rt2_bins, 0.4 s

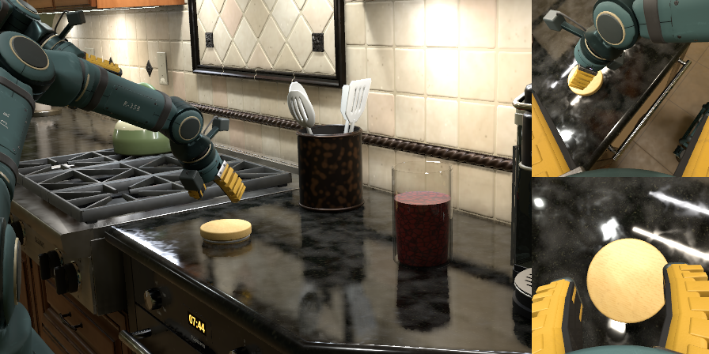R 605 275 96, 51 32 -80, 52 -85 -1, 58. L 410 329 306, 54 -54 -64, -81 -54 -23, 87. Camera -63 -1004 439, 51 83 -22, 85 -53 -5

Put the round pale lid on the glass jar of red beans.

0 168 156 107 128 127 148 88 128 128 128 128 128 128 1
